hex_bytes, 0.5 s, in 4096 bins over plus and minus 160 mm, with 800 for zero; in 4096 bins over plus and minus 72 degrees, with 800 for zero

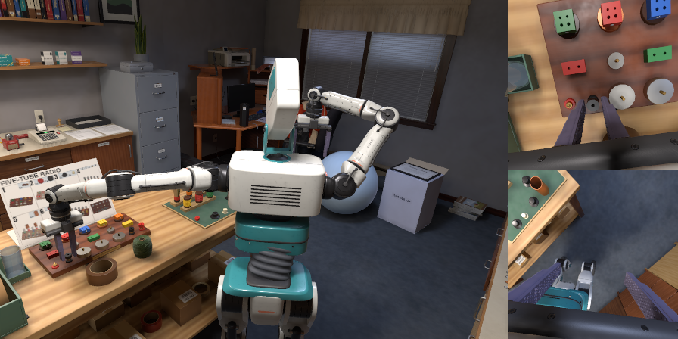R 268 478 1415, 0 100 0, 100 0 -5, 128. L -673 828 1085, 0 100 0, 64 0 77, 32. Base. Camera 884, 2 37 93, 100 -5 0

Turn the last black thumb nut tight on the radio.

8008008008008008000008017F9800800800800D9F800800800
